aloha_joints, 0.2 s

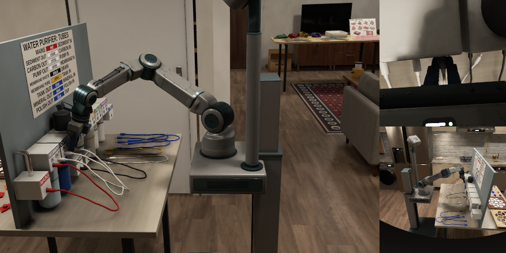R joints 25 57 79 94 -76 70 69, 634 190 197, 35 0 -94, -1 -100 0, 13. Torso joints 555. Base. Camera 21 1564 768, 10 -94 -33, -100 -9 -4
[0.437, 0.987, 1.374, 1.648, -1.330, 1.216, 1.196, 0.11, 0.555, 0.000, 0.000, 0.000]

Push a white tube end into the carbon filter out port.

[0.439, 0.986, 1.375, 1.654, -1.330, 1.215, 1.200, 0.25, 0.555, 0.000, 0.000, 0.000]
